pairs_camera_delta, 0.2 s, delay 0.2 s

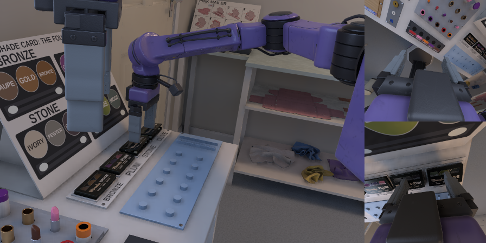R -105 23 939, -10 92 37, 27 -33 90, 94. L -87 -24 345, -10 92 37, -13 -38 92, 94. Base. Camera 409, 10 -92 -37

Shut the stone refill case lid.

R: position x=+2 y=+7 z=+2 grip=+1 | L: position x=+0 y=+0 z=+0 | base forward=+0 left=+0 turn_left=+0.0
